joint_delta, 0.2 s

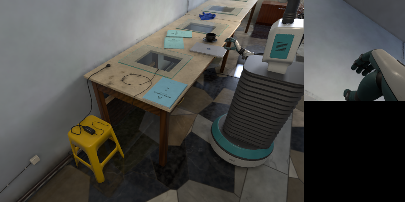R joints -29 40 116 40 45 -11, 410 -339 875, 98 16 -13, 13 4 99, 46, tips 15 17 124, 21 78 126, 4 78 125, -12 78 121, -28 80 109. Torso joints 250. Base. Camera 108 1412 1579, 42 -64 -65, -84 -53 -2

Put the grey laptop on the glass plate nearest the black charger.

R481465462474606503501t500500500i500500500m500500500r500500500 B500500500
